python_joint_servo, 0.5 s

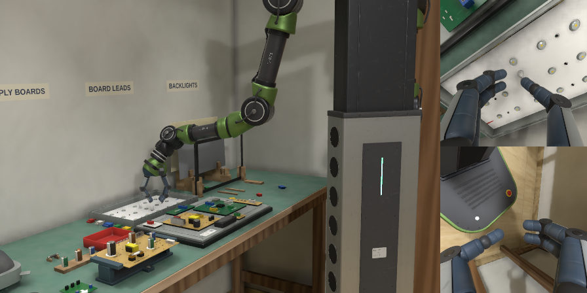R joints 31 -11 31 0 -30 -98, 127 -146 602, 13 66 -74, 39 65 65, 28, tips 0 -23 129, 12 22 131, -12 22 131. L joints 62 8 71 -32 -50 -126, 265 660 830, 0 1 -100, -19 98 1, 23, tips 0 20 145, 12 -20 147, -12 -19 146. Torso joints 781. Base. Camera -1396 683 1267, 98 -16 -15, -16 -99 -2
right.servo_j([0.534, -0.185, 0.540, -0.005, -0.526, -1.708])
right.gripper.move(0.028)
right.move_thumb(0.000, -0.023, 0.129)
right.move_index(0.012, 0.022, 0.131)
right.move_middle(-0.012, 0.022, 0.131)
left.servo_j([1.074, 0.137, 1.242, -0.566, -0.880, -2.197])
left.gripper.move(0.023)
left.move_thumb(0.000, 0.020, 0.145)
left.move_index(0.012, -0.020, 0.147)
left.move_middle(-0.012, -0.019, 0.146)
torso.move(0.781)
base.move(0.000, 0.000, 0.000)

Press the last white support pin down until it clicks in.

left.servo_j([1.074, 0.143, 1.209, -0.577, -0.859, -2.178])
left.gripper.move(0.015)
left.move_thumb(0.000, 0.015, 0.144)
left.move_index(0.012, -0.014, 0.145)
left.move_middle(-0.012, -0.014, 0.145)
